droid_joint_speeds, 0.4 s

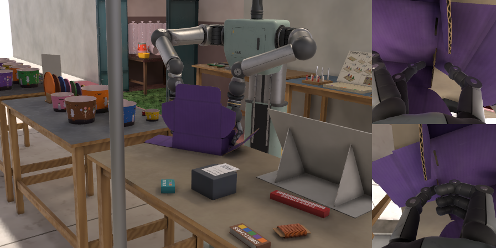R joints 90 24 -113 86 -63 1 63, 564 -123 50, 4 6 -100, 2 100 6, 0, tips 0 1 144, 23 11 108, 0 12 108, -23 10 109. L joints 90 33 -112 107 -63 -19 82, 525 136 61, 24 -4 -97, -17 98 -8, 39, tips 0 31 145, 23 -103 129, 0 -25 146, -23 -101 131. Torso joints 784. Base. Camera 2153 1114 625, -78 -58 -25, -60 80 1

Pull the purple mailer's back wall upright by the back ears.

[0.01, 0.00, 0.00, 0.01, -0.01, 0.00, 0.01, 1.00, 0.000, 0.000, 0.000, 0.000, 0.000, 0.000, 0.000, 0.000, 0.000, 0.000, 0.000, -0.003, 0.32, 0.54, 0.06, 0.45, 0.11, 0.27, -0.14, 0.72, 0.000, -0.003, 0.000, 0.000, 0.000, 0.000, 0.000, 0.000, 0.000, 0.000, -0.001, 0.001, -0.003, 0.000, 0.000, 0.000]
